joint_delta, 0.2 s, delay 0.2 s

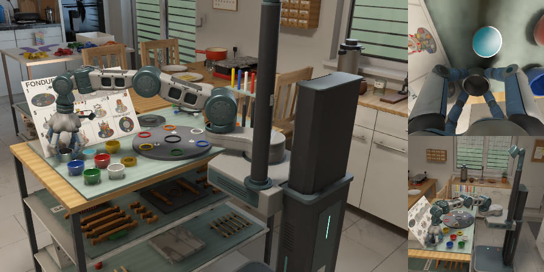R joints -30 -18 64 36 0 73 -74, 585 512 46, 8 10 -99, -55 84 4, 53, tips 0 -36 157, 37 0 157, 0 37 157, -36 0 157. Torso joints 588. Base. Camera -762 990 673, 70 -60 -39, -65 -76 1

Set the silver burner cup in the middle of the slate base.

R609373393632508474510485t500512496i482500494m500480493r517500493 B500500500
